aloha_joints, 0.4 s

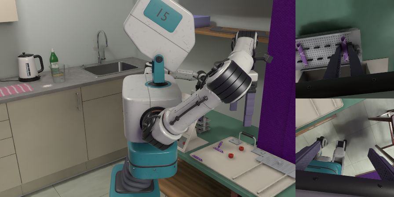R joints 145 36 -106 104 -44 98 -115, 343 -147 406, 0 0 -100, 0 -100 0, 128. L joints 98 87 -108 86 -89 80 31, 378 576 84, 0 0 -100, 53 -85 0, 19. Torso joints 375. Base. Camera -27 -1095 821, 5 94 -34, 100 -6 -2
[1.709, 1.526, -1.894, 1.508, -1.553, 1.388, 0.542, 0.14, 2.523, 0.634, -1.842, 1.820, -0.767, 1.710, -2.005, 1.00, 0.375, 0.000, 0.000, 0.000]

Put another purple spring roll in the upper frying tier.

[1.779, 1.515, -1.785, 1.538, -1.576, 1.571, 0.626, 0.14, 2.523, 0.633, -1.842, 1.819, -0.768, 1.710, -2.006, 1.00, 0.375, 0.000, 0.000, 0.000]
